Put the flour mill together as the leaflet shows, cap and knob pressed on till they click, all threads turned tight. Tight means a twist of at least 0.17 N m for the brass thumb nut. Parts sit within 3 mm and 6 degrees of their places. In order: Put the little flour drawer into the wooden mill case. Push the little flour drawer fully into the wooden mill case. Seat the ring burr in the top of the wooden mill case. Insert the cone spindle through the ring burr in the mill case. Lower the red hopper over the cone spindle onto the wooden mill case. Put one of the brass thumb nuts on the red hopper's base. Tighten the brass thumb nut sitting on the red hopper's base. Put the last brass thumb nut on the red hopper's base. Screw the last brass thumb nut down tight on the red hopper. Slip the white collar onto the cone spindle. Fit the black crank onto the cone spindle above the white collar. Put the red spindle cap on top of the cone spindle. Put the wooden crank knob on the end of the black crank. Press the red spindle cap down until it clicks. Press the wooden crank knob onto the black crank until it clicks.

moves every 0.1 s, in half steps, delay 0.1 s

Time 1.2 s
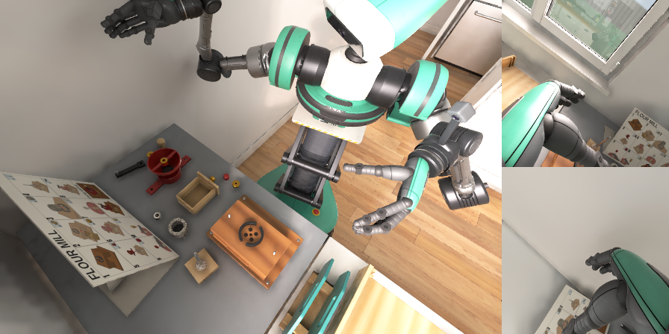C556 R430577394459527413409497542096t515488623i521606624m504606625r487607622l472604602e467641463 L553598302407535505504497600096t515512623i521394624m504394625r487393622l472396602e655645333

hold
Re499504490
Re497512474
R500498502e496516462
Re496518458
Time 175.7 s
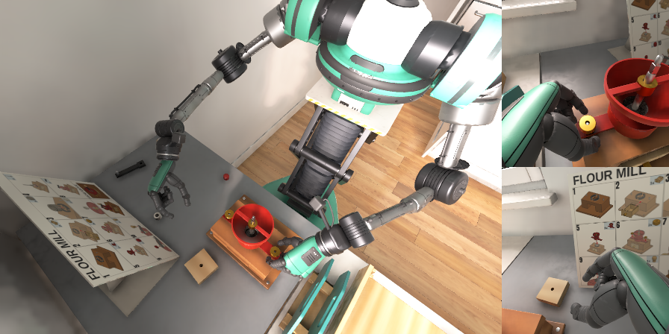C556 R456660321550571449428501431023t515520624i515573625m506543574r490540566l479539560e487624439 L524667294456583534562501578024t516480624i515426625m506457574r490460566l478461560e636639335

hold
hold
R498500502500502500500 L500496500
R486508509500506500500 L506484498
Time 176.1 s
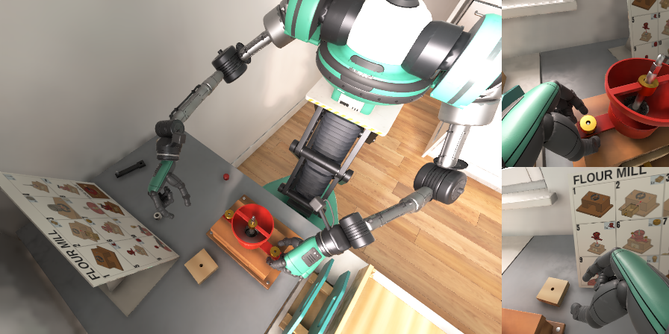C556 R456660321550571449428501431023t515520624i515573625m506543574r490540566l479539560e487624439 L524667294456583534562501578024t516480624i515426625m506457574r490460566l478461560e636639335

R471520518502512502500 L516468491
R450534529504522504500 L535458482500494502500
R434544540504530504500 L557454477502486506500
R424550546502534502500e503502518 L579458474504478508500t499500500
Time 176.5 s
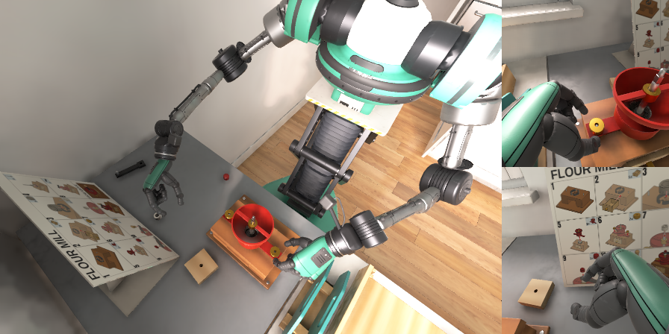C556 R448665325542572445420501440023t515520624i515573625m506543574r490540566l479539560e487624441 L530660291454583533560501580024t516480624i515426625m506457574r490460566l478461560e639638334

R424552546502536502500 L595462471504474508500e574500528
R434558538504532502500 L600466470502472508500
R447560525504526504500 L600468470502470508500
R470552506502516502500 L600468468505470510500
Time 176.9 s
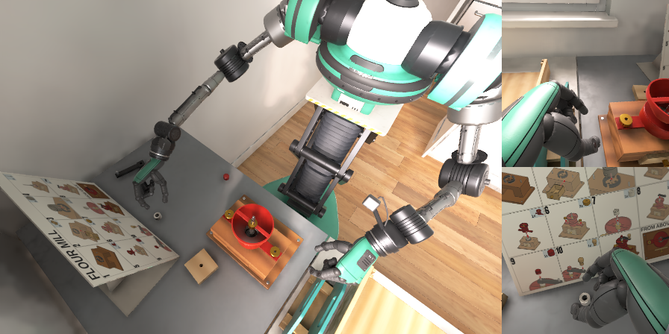C556 R432677334528574439408501461023t515520624i515573625m506543574r490540566l479539560e488625443 L549652285444579524543503590024t515480624i515426625m506457574r490460566l478461560e654638340

R493540490 L600466468505470510500
R503522490 L598466468504470508500
R502508496 L599468470504470508500
L597468473504472508500
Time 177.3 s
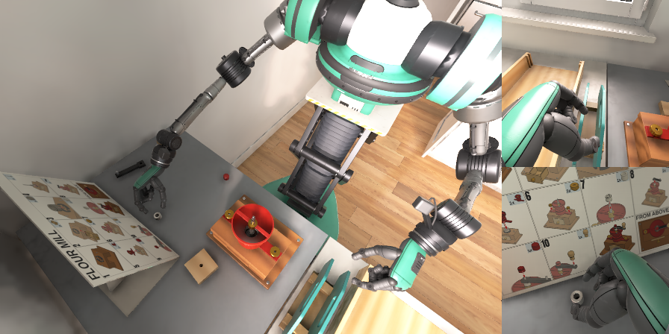C556 R430685333524574438406501465023t515520624i515573625m506543574r490540566l479539560e490628438 L570644278434574513522502598024t515480624i515426625m506457574r490460566l478461560e668636349

L589470475502474508500
L567478478502480506500
L545488485502486504500
L522494493
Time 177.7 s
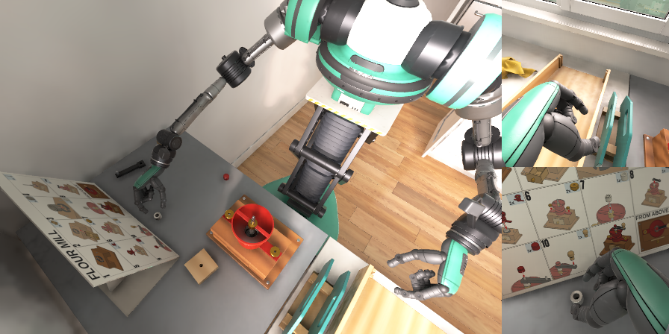C556 R430684333524574438406501465023t515520624i515573625m506543574r490540566l479539560e490628438 L587638274429571503505501600024t515480624i515426625m506457574r490460566l478461560e675634357

hold
L502500498500498500500
hold
L500500500
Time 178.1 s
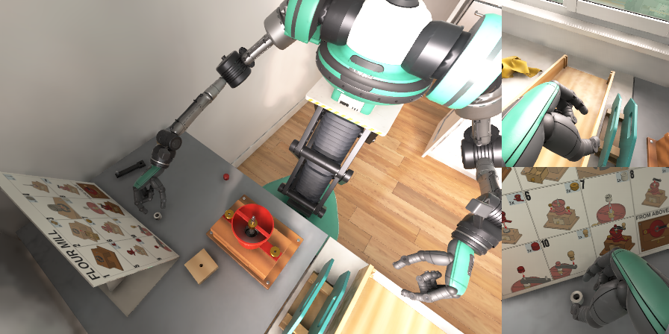C556 R430685333524574438406501465023t515520624i515573625m506543574r490540566l479539560e491628438 L589638273429570501502501600024t515480624i515426625m506457574r490460566l478461560e675634359

R500500500
R504508498502500502500
R506518494
R506524492
R503524490500502500500
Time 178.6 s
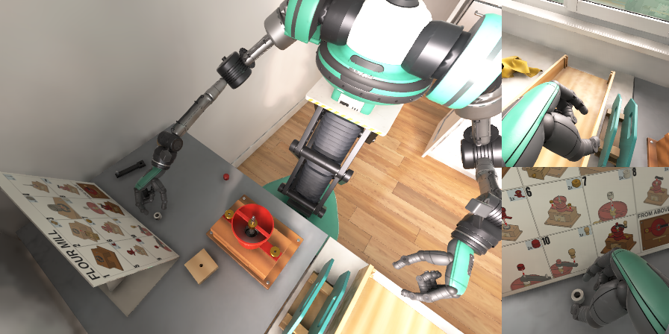C556 R431686332524575438406501465023t515520624i515573625m506543574r490540566l479539560e491628437 L589638273429570501502501600024t515480624i515426625m506457574r490460566l478461560e675634359

R503522490
R504520492
hold
hold
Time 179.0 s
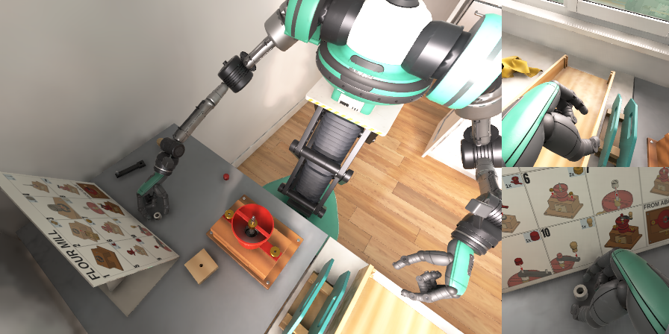C556 R432691331523575438406501466023t515520624i515573625m506543574r490540566l479539560e492629433 L589638273429570501502501600024t515480624i515426625m506457574r490460566l478461560e675634359

hold
R500500500
Rt500502500i500498500
Rt500505500i500496500
hold
Rt500504500i500496500
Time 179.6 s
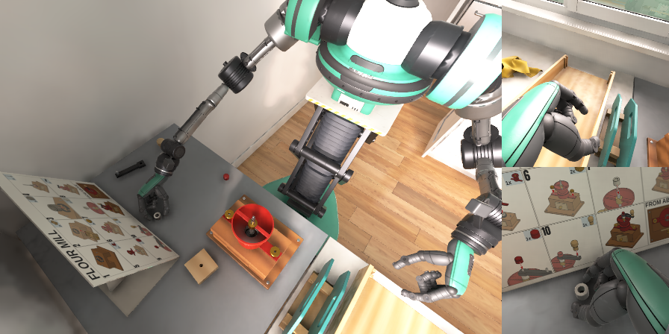C556 R432692330523575438406501466019t515523624i515571625m506543574r490540566l479539560e492629433 L589638273429570501502501600024t515480624i515426625m506457574r490460566l478461560e675634359

Rt500504500i500496500
Ri500496500
Rt500504500i500496500
Rt500504500i500496500
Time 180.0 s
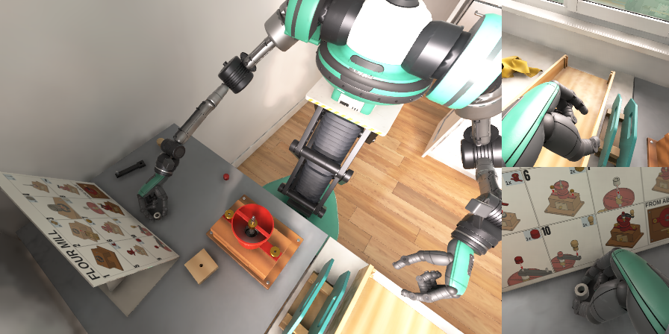C556 R432692330523575438406501466012t515527624i515566625m506543574r490540566l479539560e492629432 L589638273429570501502501600024t515480624i515426625m506457574r490460566l478461560e675634359

Rt500504500i500496500
Rt499504500i500496500
Rt500503499i500497499
Rt500509497i501491497m500500498r500500498l500501498
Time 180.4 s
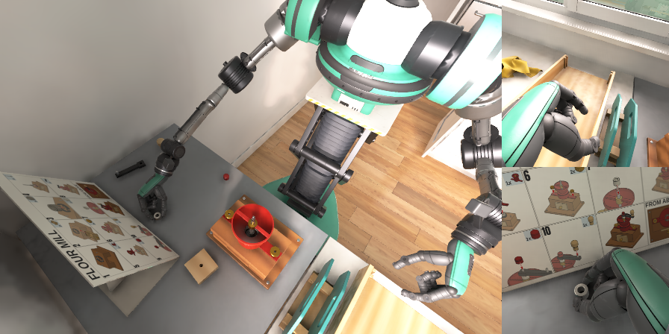C556 R432692330523575438406501466008t515530625i515564626m506543574r490540566l479539560e492629432 L589638273429570501502501600024t515480624i515426625m506457574r490460566l478461560e675634359

Rt501515495i502485495m500500497r500500497l501500497
Rt501516495i502485495m500500497r500500497l501501497
R500496500t501516495i502484495m500500497r500500497l501501497
R500482500m500500497r500500497
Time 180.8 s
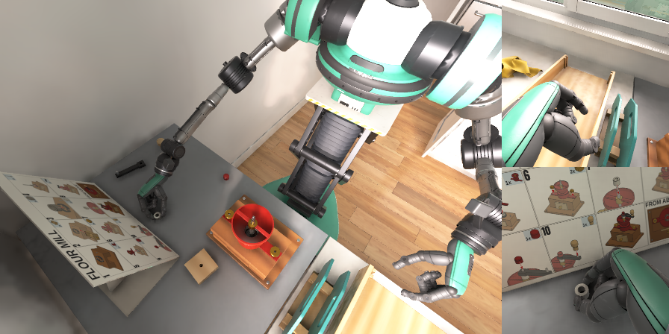C556 R432692330523575438406501466006t515531624i515562625m507543571r490540563l479540557e492629432 L589638273429570501502501600024t515480624i515426625m506457574r490460566l478461560e675634359

R502466500m500500497r500500497l500500498
R520450495i503485495m500500497r500500497l500500498
R541438490
R561432485m500500497r500501497l500501498
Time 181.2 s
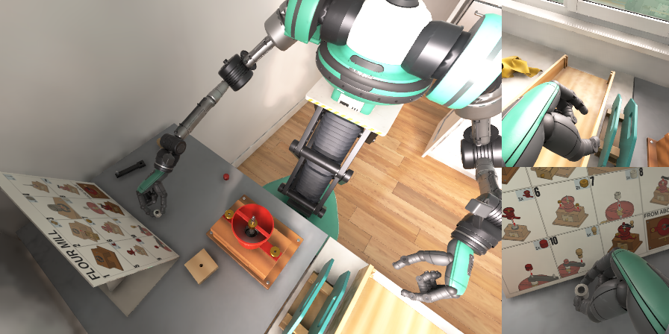C556 R435684329523575438406501466006t515531624i516562625m507544567r490540559l479540554e492630436 L589638273429570501502501600024t515480624i515426625m506457574r490460566l478461560e675634359

R575432480
R581432477
R583434477t502516495m500501498r499501499l500501499
R583434477500498500500e514510503
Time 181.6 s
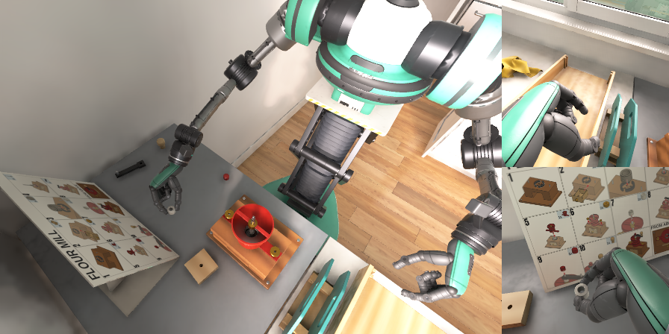C556 R450669325522575438406500466006t515531624i516562625m507544565r490541557l478541552e496633442 L589638273429570501502501600024t515480624i515426625m506457574r490460566l478461560e675634359

R583434475e510508497
R583434475m500501499r500501499l500500499
R583436477
R583436477
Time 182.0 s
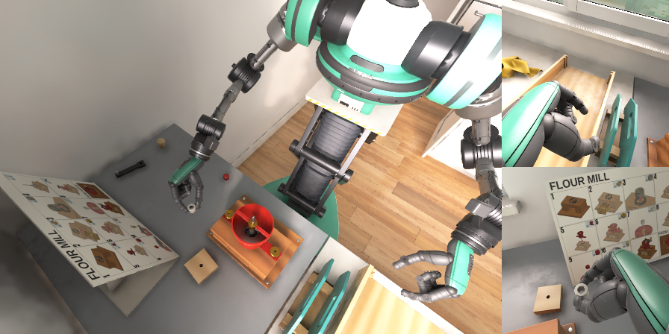C556 R468655321522575438406500466007t515531624i516562625m507545563r490542556l478542551e500636441 L589638273429570501502501600024t515480624i515426625m506457574r490460566l478461560e675634359

R583436475
R585438475
R587440475
R589446475e515504451
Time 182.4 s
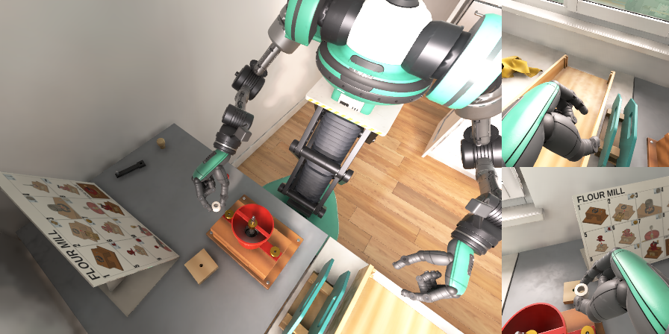C556 R486641316523575438406500466007t515531624i516562625m507545563r490543556l478542551e503638435 L589638273429570501502501600024t515480624i515426625m506457574r490460566l478461560e675634359

R589452475e517502449
R581470477e522506455
R569490480e524508467
R541512488e517506487
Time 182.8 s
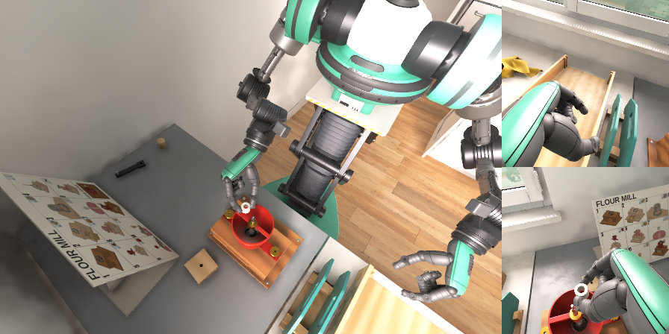C556 R504633311523575438406500466007t515531624i516562625m507545563r490543556l478542551e508639425 L589638273429570501502501600024t515480624i515426625m506457574r490460566l478461560e675634359

R514522495
R500520500t503516495
hold
hold
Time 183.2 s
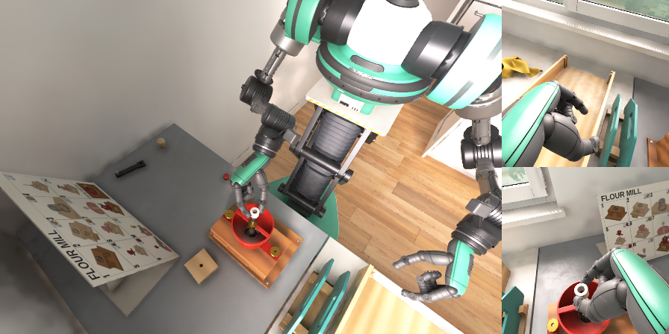C556 R508636310523575438406500465007t516531624i516562625m507545563r490543556l478542551e510641424 L589638273429570501502501600024t515480624i515426625m506457574r490460566l478461560e675634359

hold
R500502498
R498504496
R498506496
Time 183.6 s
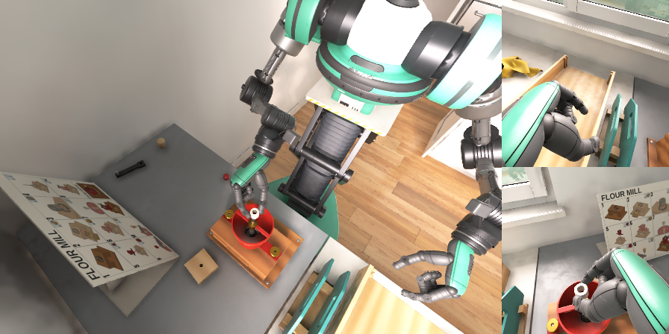C556 R508637310523575438406500465007t517531624i516562625m507545563r490543556l478542551e510641424 L589638273429570501502501600024t515480624i515426625m506457574r490460566l478461560e675634359

R498508498
R500514500
R500524500
R500532500
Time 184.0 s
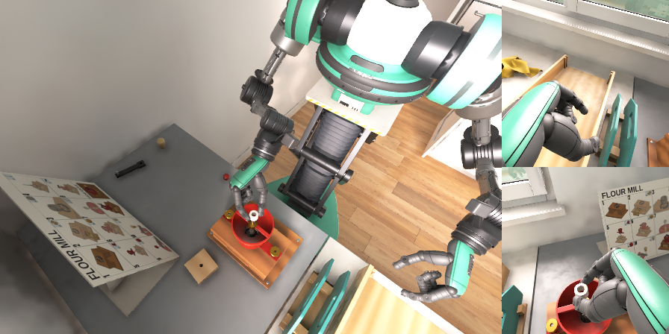C556 R507640309523575438406500465007t517531624i516562625m507545563r490543556l478542551e511641424 L589638273429570501502501600024t515480624i515426625m506457574r490460566l478461560e675634359

R500534500
R500534500
R500530500
R500518500
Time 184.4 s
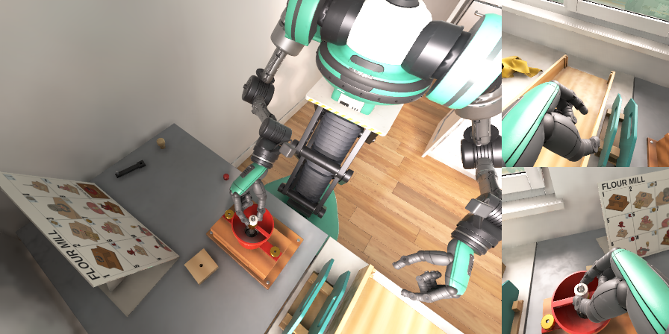C556 R507647309523575438406500465007t517531624i516562625m507545563r490543556l478542551e512642427 L589638273429570501502501600024t515480624i515426625m506457574r490460566l478461560e675634359

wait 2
Rt501508498i501492498
Rt500499500i500499500
Ri500501500
Rt500499500i500502500
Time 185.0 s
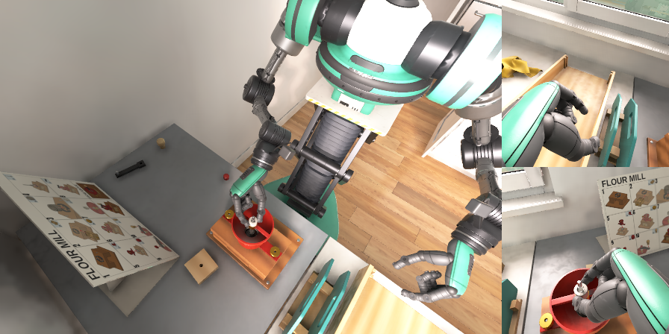C556 R507648309523575438406500465009t517530624i516563626m507545563r490543556l478542551e513643428 L589638273429570501502501600024t515480624i515426625m506457574r490460566l478461560e675634359

Rt500499500i500502500
Rt500498500i500503500
Rt499491500i499508500m500499504r500500503l500499503
Rt499491500i499509500m500498507r500499504
Rt499493500m500498507r500498507l501498506
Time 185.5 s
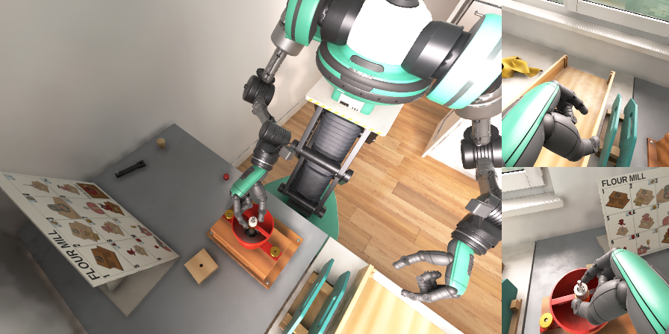C556 R507648309523575438406500465018t516524624i516570626m507545565r490542558l478541552e513643428 L589638273429570501502501600024t515480624i515426625m506457574r490460566l478461560e675634359

Rm500500506l501499503
Rm500500505r500501503l500500503
Rr500500502l500500502
R498494508r500500502
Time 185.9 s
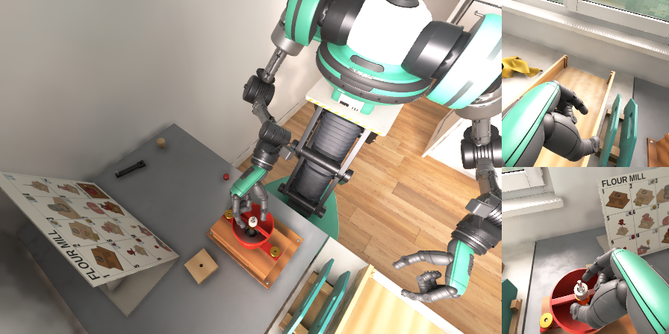C556 R507648309523575438406500465024t516519624i515574626m507543573r490541563l478540557e513643428 L589638273429570501502501600024t515480624i515426625m506457574r490460566l478461560e675634359

R493486520
R482480535502504500500r500499501l501500501e483496523
R465478548502510500500r500499501e480494531
R447484555502516500500e484496539
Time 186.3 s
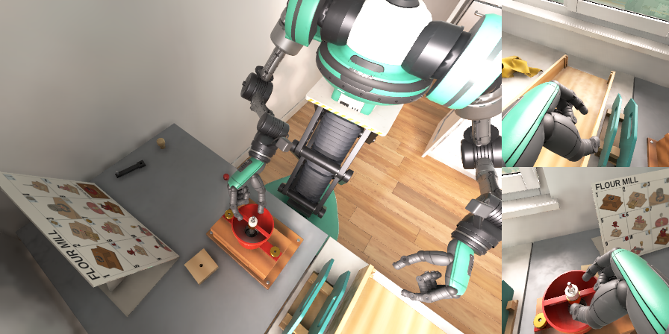C556 R504645314522576438405500467024t515519624i515574626m507543574r490540565l479540559e511642431 L589638273429570501502501600024t515480624i515426625m506457574r490460566l478461560e675634359

R433492560504524498500l500499501e490496539
R423502562504530498500e494496538
R419510561504532500500e496496538
R421516561504532500500e498498536
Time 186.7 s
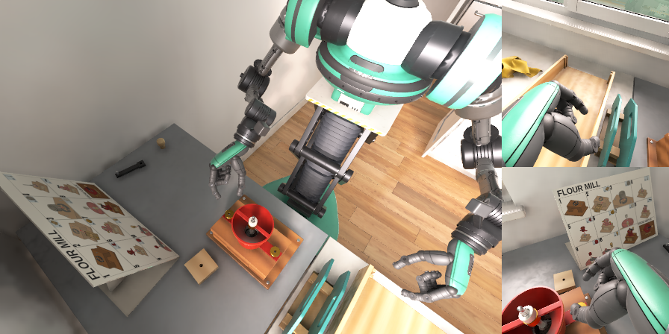C556 R489644327511577437401502485024t515519624i515574626m507543574r490540566l479539560e508641439 L589638273429570501502501600024t515480624i515426625m506457574r490460566l478461560e675634359

R421522559504532500500e500498532
R423526558504532498500e502498530
R423530558504532498500e503496526
R423532558504532500500e505498522
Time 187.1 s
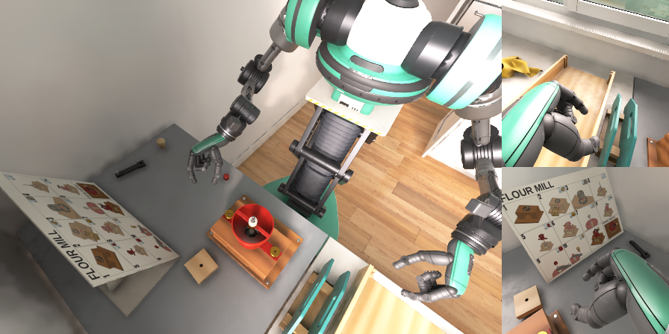C556 R471649340497578438400503509024t515519624i515574626m507543574r490540566l478539560e508641447 L589638273429570501502501600024t515480624i515426625m506457574r490460566l478461560e675634359

R423534556504532500500e503498518
R425536556504532500500e503498512
R425536556504532500500e502498508
R425538556504532500500e500500504
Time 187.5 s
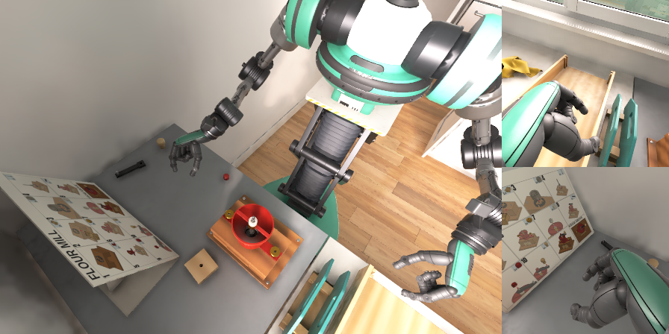C556 R455657352483580442405503532024t515519624i515574626m507543574r490540566l478539560e509640451 L589638273429570501502501600024t515480624i515426625m506457574r490460566l478461560e675634359

R425538554504532498500e498500498
R425538554504532498500e496500494
R425536554504532500500e493498490
R425538556506532500500e491498486
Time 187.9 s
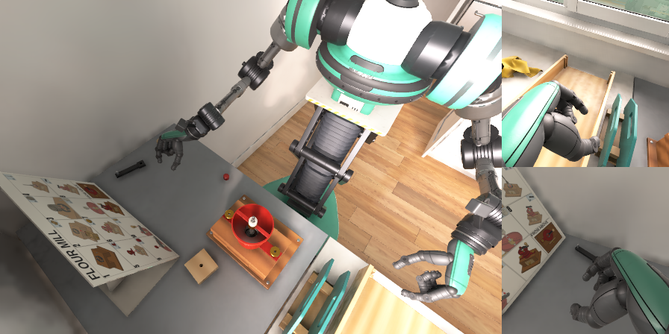C556 R438665364472582450415503553024t515519624i515574626m507543574r490540566l478539560e509640451 L589638273429570501502501600024t515480624i515426625m506457574r490460566l478461560e675634359

R425536556504532500500e489496481
R425536554504532500500e487496477
R425536554504532500500e482494473
R431540548504528498500e480494469
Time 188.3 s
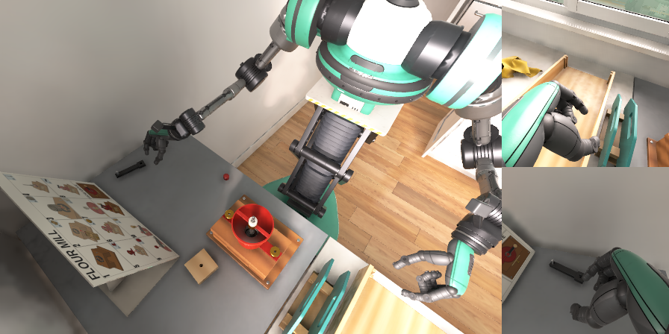C556 R421673376461583460430501571024t515519624i515574626m507543574r490540566l478539560e506639448 L589638273429570501502501600024t515480624i515426625m506457574r490460566l478461560e675634359

R438544536504524498500e480492465
R453544519502516500500
R472538502
R488526495
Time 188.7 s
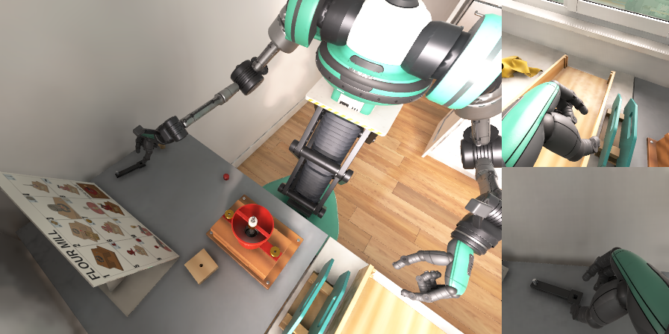C556 R409683383457584468441501581024t515519624i515574626m507543574r490540566l478539560e502638441 L589638273429570501502501600024t515480624i515426625m506457574r490460566l478461560e675634359

hold
hold
R502500500
hold
R500506500
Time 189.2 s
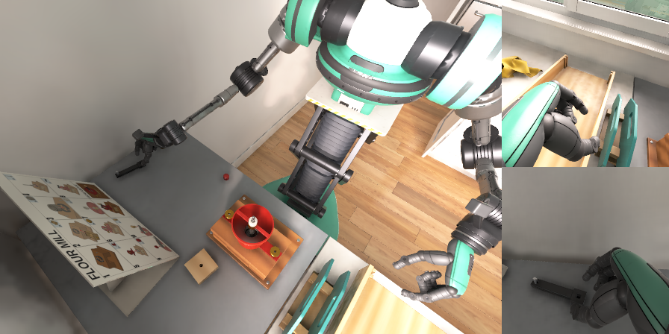C556 R408685382457584468441500581024t515519624i515574626m507543574r490540566l478539560e502638439 L589638273429570501502501600024t515480624i515426625m506457574r490460566l478461560e675634359

R498512498502502500500
R496518494
R494522492
R492522494
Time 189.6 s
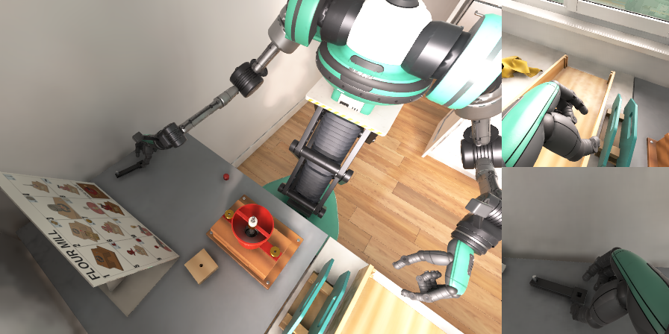C556 R407688382456585469442500581024t515519624i515574626m507543574r490540566l478539560e502637437 L589638273429570501502501600024t515480624i515426625m506457574r490460566l478461560e675634359

R492518496
R496514496
R498506498
Rt499499500
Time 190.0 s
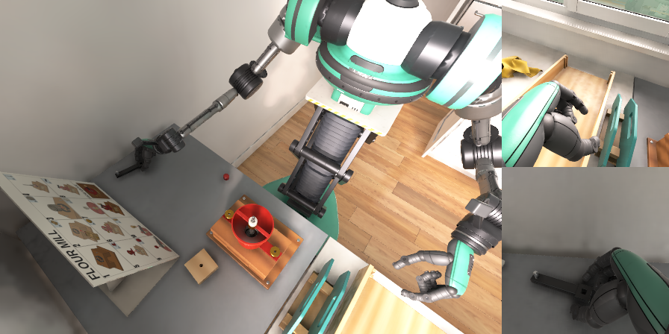C556 R406691381456584469442500581024t516519624i515575626m507543574r490540566l478539560e501637434 L589638273429570501502501600024t515480624i515426625m506457574r490460566l478461560e675634359

hold
Ri499500500
Rt499504500i499495500
Ri500495500
Rt500505500i500494500
Rt500504500i500493500
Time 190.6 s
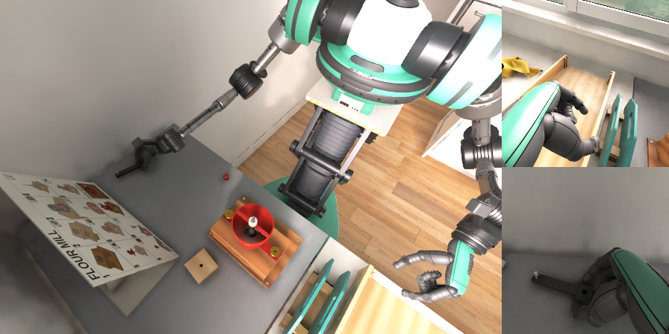C556 R406691381456584469442500581021t515522624i515573626m507543574r490540566l478539560e501637434 L589638273429570501502501600024t515480624i515426625m506457574r490460566l478461560e675634359

Rt500504500i500494500
Rt499504500i500493499
Rt499504500i500492499
R502504500500500500500t499504500
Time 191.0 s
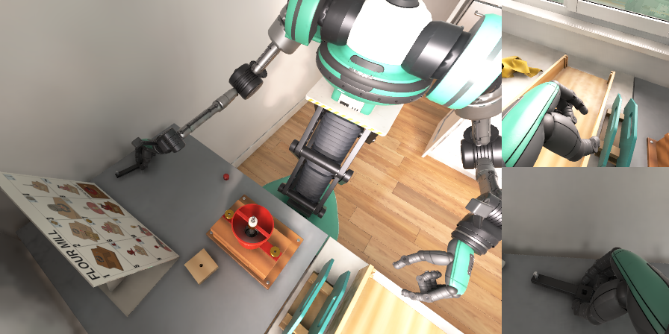C556 R406691381456584469442499581014t516526624i515567626m507543574r490540566l478539560e501637434 L589638273429570501502501600024t515480624i515426625m506457574r490460566l478461560e675634359

Rt500504500i500501500
Rt500512497i502489497m499500499r500500499l500500499
Rt501524491i504476490m500500497r500500497l501500497
Rt503533486i507466484
R500498502498500504500m500500497r500500497l501501497
